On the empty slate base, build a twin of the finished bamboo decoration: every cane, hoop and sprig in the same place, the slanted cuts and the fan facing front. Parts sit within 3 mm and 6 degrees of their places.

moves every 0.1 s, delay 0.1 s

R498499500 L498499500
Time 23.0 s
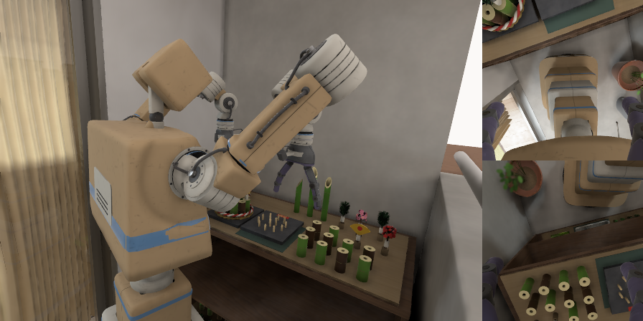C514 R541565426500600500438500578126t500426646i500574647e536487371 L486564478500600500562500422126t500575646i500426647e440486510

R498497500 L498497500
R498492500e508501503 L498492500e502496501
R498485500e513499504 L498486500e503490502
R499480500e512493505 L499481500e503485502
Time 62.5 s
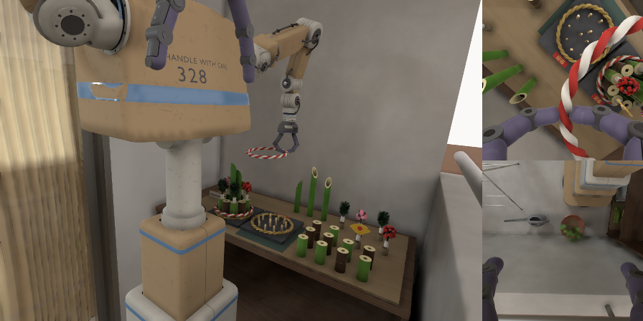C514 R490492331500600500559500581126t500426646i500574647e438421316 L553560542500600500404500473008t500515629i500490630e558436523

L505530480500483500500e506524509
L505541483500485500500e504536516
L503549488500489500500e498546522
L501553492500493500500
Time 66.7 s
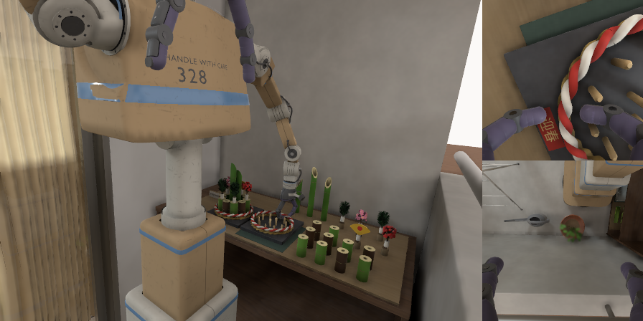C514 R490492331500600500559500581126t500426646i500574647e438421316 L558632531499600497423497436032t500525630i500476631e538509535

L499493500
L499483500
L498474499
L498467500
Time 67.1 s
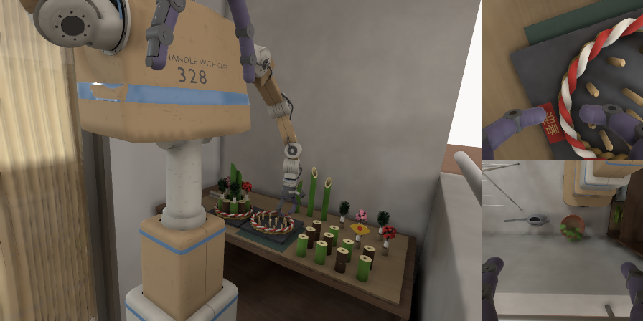C514 R491492331500600500559500581126t500426646i500574647e438421316 L558627531499600497423498436032t500525630i500476631e538506537

L499468499
L498473499
L499482499
L499492500
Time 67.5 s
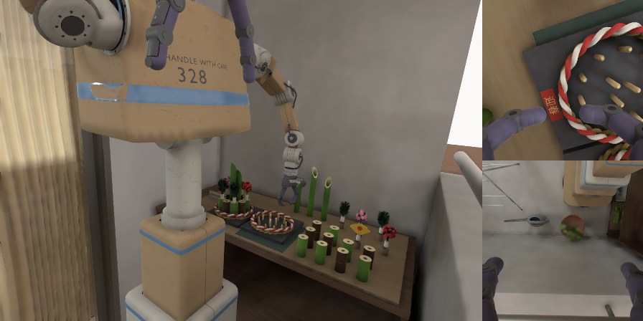C514 R490492331500600500559500581126t500426646i500574647e438421316 L557615530499600498423498436032t500525630i500476631e542493541

hold
hold
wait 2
Lt500502502i500498502
Lt500511509i500488510
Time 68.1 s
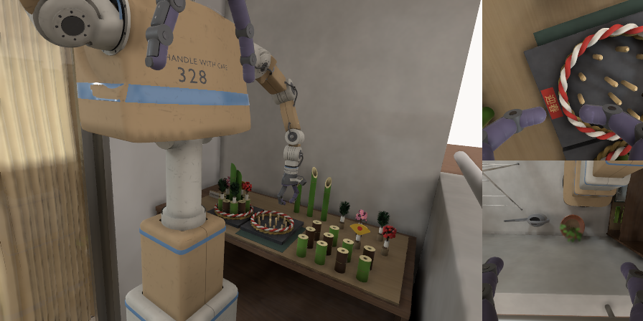C514 R490492331500600500559500581126t500426646i500574647e438421316 L558615530499600497423497436032t500525630i500476631e543491542

Lt500527516i500470516
Lt500541513i500463513
Lt500537505i500468505
Li500478499
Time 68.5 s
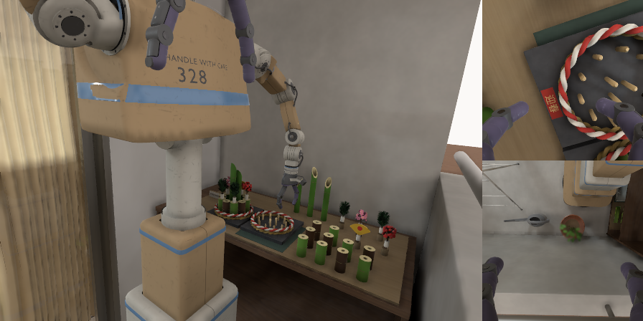C514 R490492331500600500559500581126t500426646i500574647e438421316 L558615530499600497423497436102t500561648i500442648e543491542

Li500489499
hold
hold
L500496495499501499500t500488500i500512500
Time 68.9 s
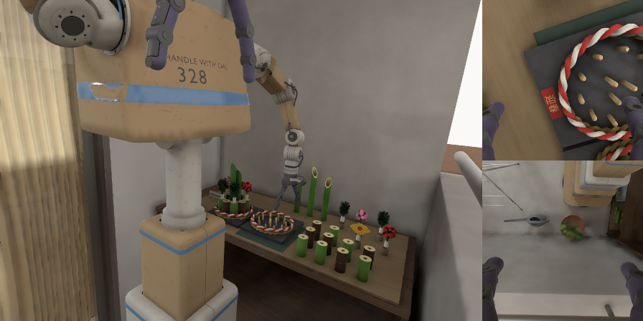C514 R490492331500600500559500581126t500426646i500574647e438421316 L558615530499600497423497436126t500575646i500426647e543491542

L502493489498502498500t500487500
L504491485497503497500t500489499i500510499
L505492484496504496500t500493499i500510499
L505492481495505496500t500494500i500511500
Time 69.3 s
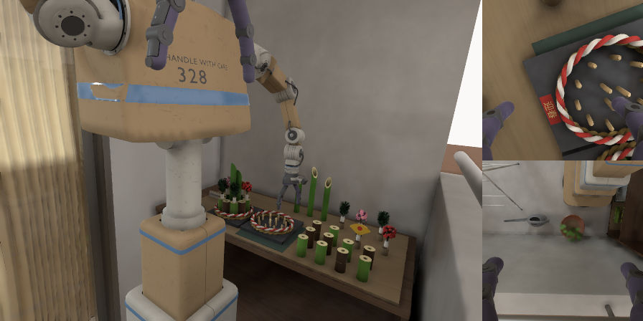C514 R490492331500600500559500581126t500426646i500574647e438421316 L559613526501600495421498439107t500562646i500438647e544489542

L506491478495505496500t500495500i500512500
L508491475494505495500t500494500i500513500
L508493475493506495500t500493500i500512500
L507494474493506495500t500492500i500512500
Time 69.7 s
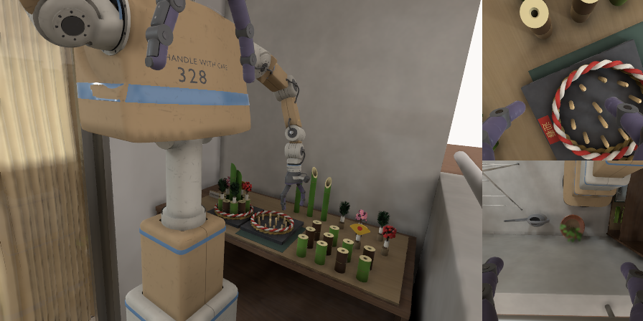C514 R490492331500600500559500581126t500426646i500574647e438421316 L563609515507599485416498446082t500553646i500454646e545487542

L507496474493505495500t500492500i500505500
L508499474493506495500t500492500i500505500
L508501475493506495500t500492500i500504500
L508502474493506495500t500491500i500504500
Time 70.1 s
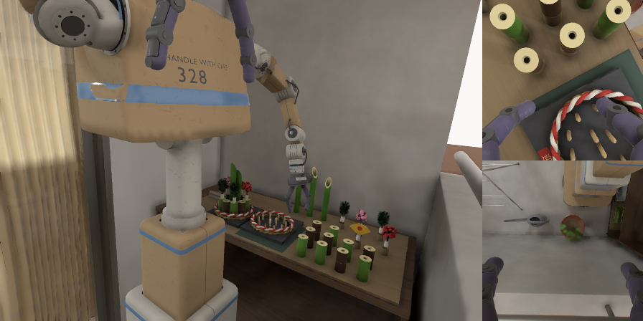C514 R490492331500600500559500581126t500426646i500574647e438421316 L566609505511596476412499453065t500544646i500462647e544490542

L508503475493506496500t500498500i500505500
L508505476493506496500t500496500i500501500
L506506477494505496500i500504500
L505505480495504497500t500493499i500509498
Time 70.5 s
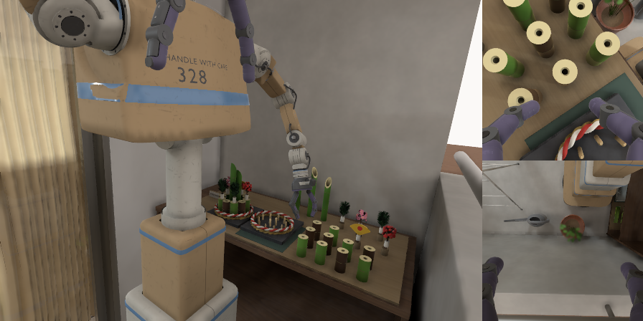C514 R490492331500600500559500581126t500426646i500574647e438421316 L569611494514592465408499461054t500537646i500467647e542496540

L504504484495503498500t500499500i500499500
L504504487496503498500
L502503490497503498500
L500501494
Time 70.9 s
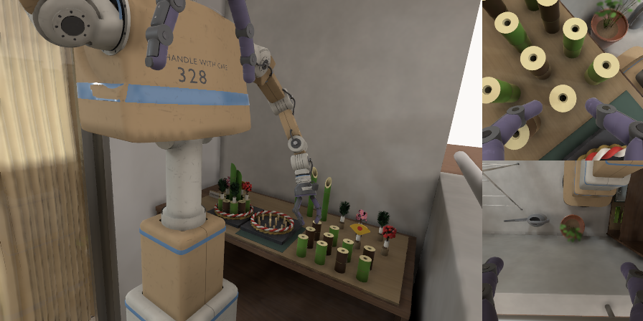C514 R490492331500600500559500581126t500426646i500574647e438421316 L572613486515589457406500466049t500534646i500468646e541503538

hold
hold
hold
hold
L500509500t500495500i500505500
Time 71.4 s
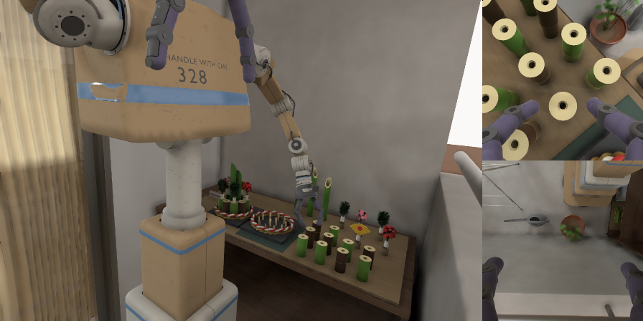C514 R490492331500600500559500581126t500426646i500574647e438421316 L572614485515588456405500468051t500534646i500466647e540504537

L500518500
L499518499t500495500i500505500
L499514499t500495500i500505500
L499507500t500495500i500505500
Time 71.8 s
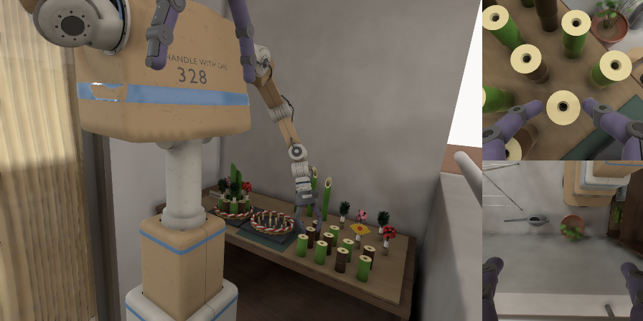C514 R491492331500600500559500581126t500426646i500574647e438421316 L573622485515588456405500468039t500528646i500472647e539511533

L498502500t500495500i500505500
Lt500495500i500505500
Lt500495500i500505500
Lt500498499i500503499
L499496500t500496498i500508497
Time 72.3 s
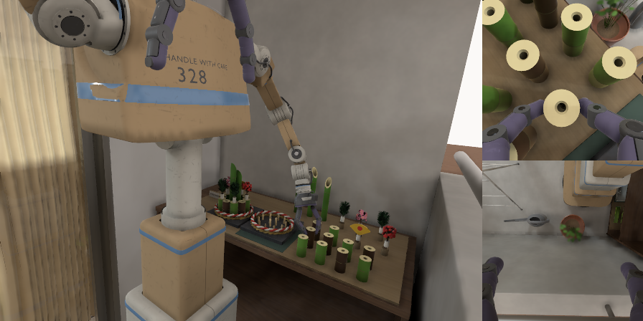C514 R490492331500600500559500581126t500426646i500574647e438421316 L572623485515588456405500468031t500523646i500476647e538512532

L499486500t500492497i500513495
L499474500i500513496
L499464500t500491498e510467515
L498457502e514459515
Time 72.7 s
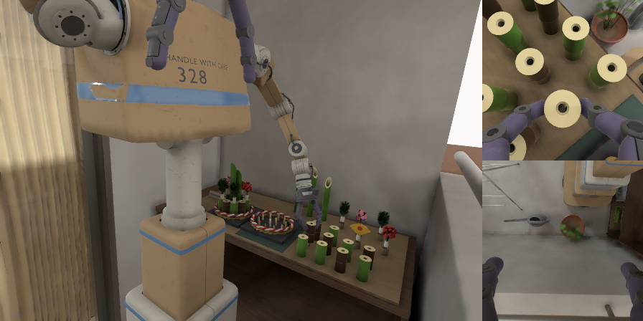C514 R490492331500600500559500581126t500426646i500574647e439421316 L573613485516589456405501467029t500523646i500477646e541503537

L494456509499500500500
L490457517
L484462527
L479469536
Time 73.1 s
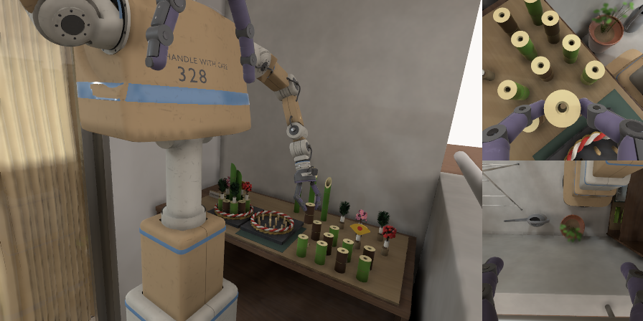C514 R490492331500600500559500581126t500426646i500574647e439421316 L570597490516588456406501467029t500523646i500477646e546487541

L476480543
L474492546
L475504545
L477511543
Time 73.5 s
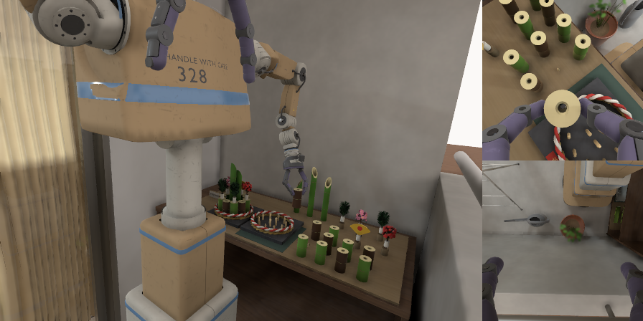C514 R491492330500600500559500581126t500426646i500574647e439421316 L560591509515588456405500467029t500523646i500477646e551473540

L481512534
L485510524
L492505512
hold
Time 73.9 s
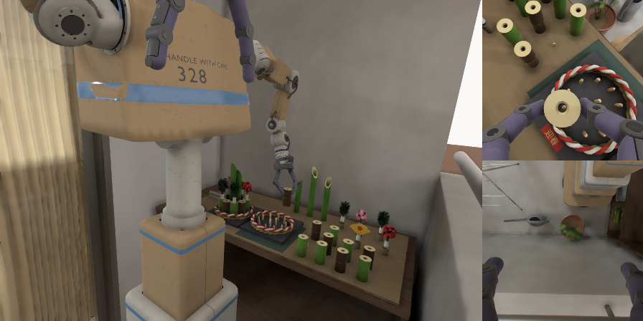C514 R490492331500600500559500581126t500426646i500574647e438421316 L554596522515588455405500467029t500523646i500477646e545479543

hold
hold
L499507499501500499500
L498516499502500499500
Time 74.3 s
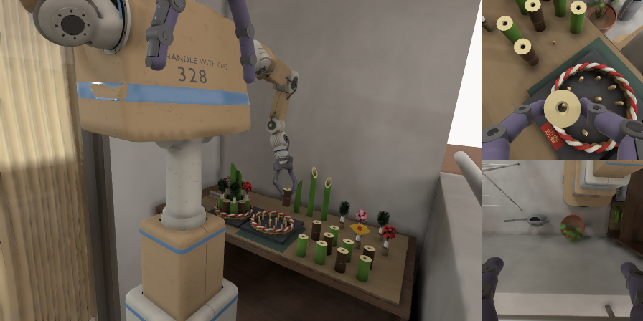C514 R491492330500600500559500581126t500426646i500574647e439421316 L554597523516588456405500467029t500523646i500477646e545479544

L498521499502500499500
L499521499
L499521499
L499518500
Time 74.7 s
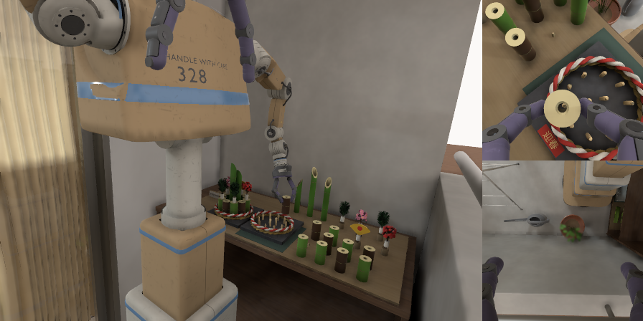C514 R490492331500600500559500581126t500426646i500574647e439421316 L554607522516589457405502468029t500523646i500477646e539487545

L499517500
L499517500
L499517500
L499515500
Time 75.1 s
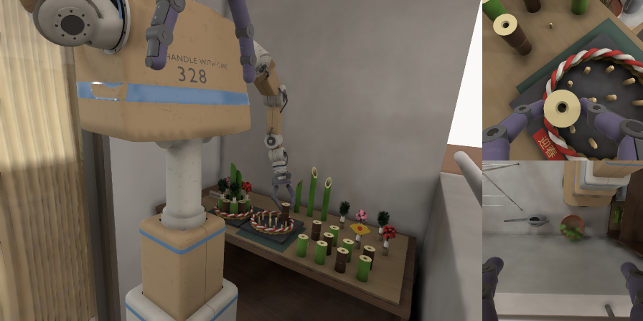C514 R490492331500600500559500581126t500426646i500574647e439421316 L554616522516589457405502468029t500523646i500477646e534497544

L499508499
hold
hold
hold
Lt500496499i500506499
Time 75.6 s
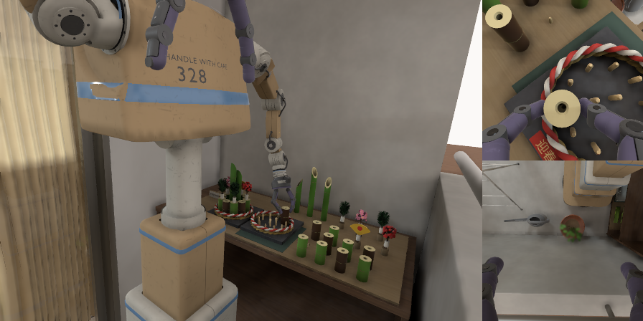C514 R490492331500600500559500581126t500426646i500574647e439421316 L554618522516589457405502468029t500523646i500477646e533500543

Lt500501500i500501500
Lt500502500i500498500
L499499500t500504500i500496500
Lt500510500i500490500
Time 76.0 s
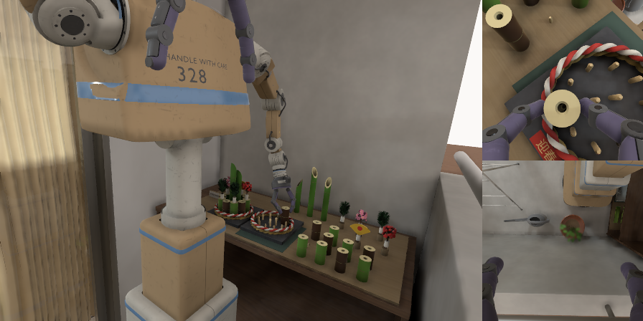C514 R490492331500600500559500581126t500426646i500574647e439421316 L554618522516589457405502467034t500526646i500475646e533500543

hold
hold
hold
L498492500
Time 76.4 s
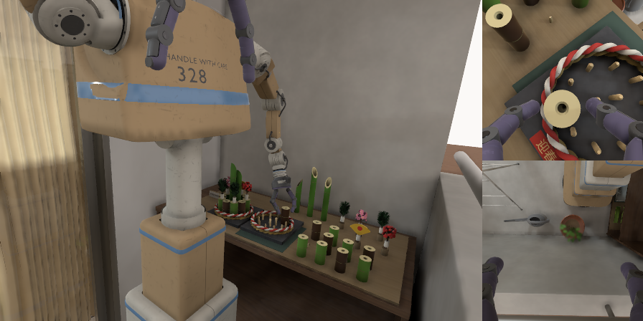C514 R490492331500600500559500581126t500426646i500574647e439421316 L554618522516589457405502467051t500534646i500467646e533500543

L498482500
L500474495
L501472487
L503480474499500500500
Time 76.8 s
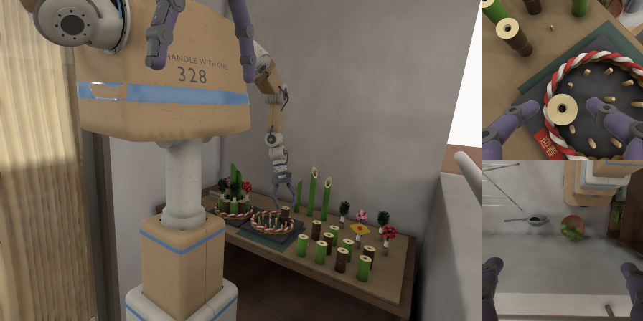C514 R490492331500600500559500581126t500426646i500574647e439421316 L554611521517589458405502467052t500535646i500466646e536493545

L506494460
L508503451
L508505449
L507506448499500501500
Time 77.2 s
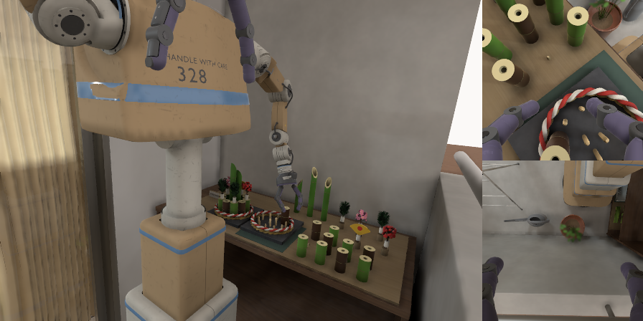C514 R491492331500600500559500581126t500426646i500574647e439421316 L557609503517589457406502467052t500535646i500466646e539491544

L508506450
L508506450
L507505451e503525485
L506504458e504522485
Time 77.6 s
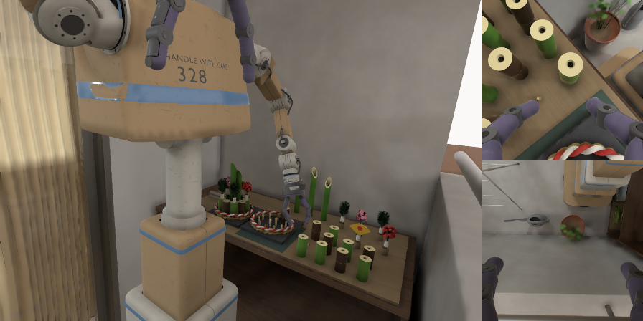C514 R490492331500600500559500581126t500426646i500574647e439421316 L560613479516588456406501467052t500535646i500466646e539503538

L504502469499500501500
L502501482
L500500492
hold
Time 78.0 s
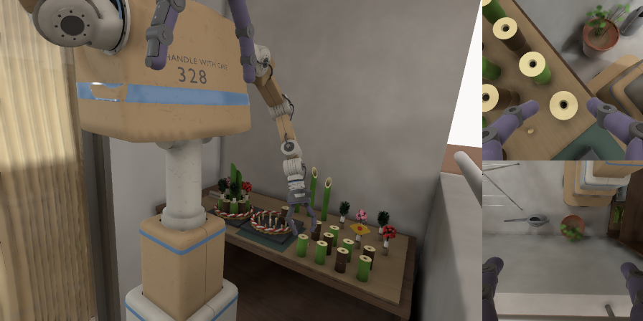C514 R490492330500600500559500581126t500426646i500574647e439421316 L562614469515588456406500467052t500535646i500466646e540508535

hold
hold
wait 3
L498509500t500495500i500505500
L498518500
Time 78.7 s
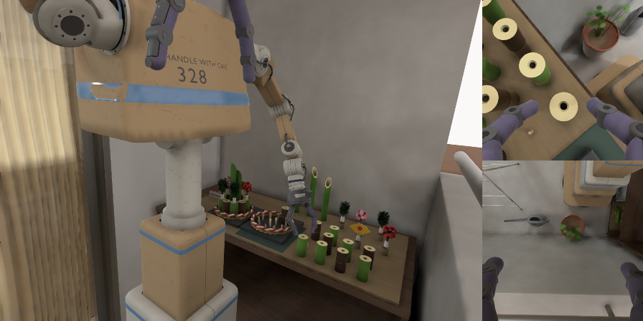C514 R490492331500600500559500581126t500426646i500574647e439421316 L562614469515588455406500467052t500535646i500466646e540508534

L499519500t500495500i500505500
L499514500t500495500i500505500
L498507500t500495500i500505500
L499501500t500495500i500505500
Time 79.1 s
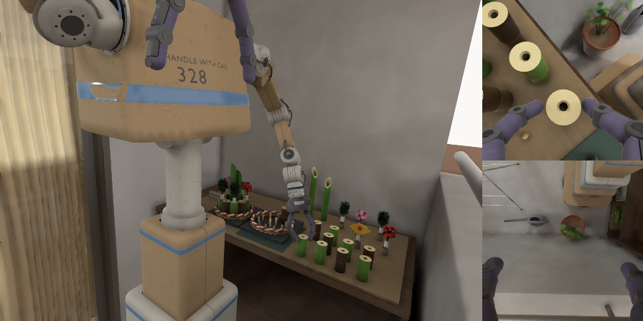C514 R490492331500600500559500581126t500426646i500574647e439421316 L562622470515588455406500467040t500528646i500472647e537514531

Lt500495500i500505500
Lt500495500i500505500
Lt500498499i500502499
L499497500t500495498i500507498
